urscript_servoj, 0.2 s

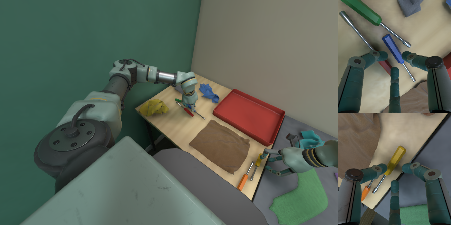R joints 85 47 -104 100 -105 69 -56, 496 -201 45, 2 29 -96, -5 -96 -29, 34, tips 0 -25 147, 21 12 147, -22 13 146. L joints 78 48 -93 99 -135 79 24, 564 262 44, 29 -5 -96, 94 -16 30, 31, tips 0 24 147, 21 -12 147, -20 -12 147. Torso joints 362. Base. Camera 85 49 592, 49 41 -77, 64 -77 0
servoj([1.4885, 0.8284, -1.8190, 1.7437, -1.8360, 1.2128, -0.9836]) # right
rq_move(194) # right
set_thumb([0.000, -0.025, 0.147]) # right
set_index([0.021, 0.012, 0.147]) # right
set_middle([-0.022, 0.013, 0.146]) # right
servoj([1.3641, 0.8430, -1.6318, 1.7278, -2.3525, 1.3711, 0.4147]) # left
rq_move(199) # left
set_thumb([0.000, 0.024, 0.147]) # left
set_index([0.021, -0.012, 0.147]) # left
set_middle([-0.020, -0.012, 0.147]) # left
set_torso([0.362])
set_base([0.000, 0.000, 0.0000])

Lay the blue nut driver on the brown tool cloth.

servoj([1.4581, 0.8115, -1.8208, 1.7263, -1.8485, 1.1872, -0.9719]) # right
rq_move(195) # right
set_thumb([0.000, -0.026, 0.147]) # right
servoj([1.3363, 0.8260, -1.6313, 1.6926, -2.3590, 1.3446, 0.4172]) # left
rq_move(197) # left
set_middle([-0.021, -0.012, 0.147]) # left
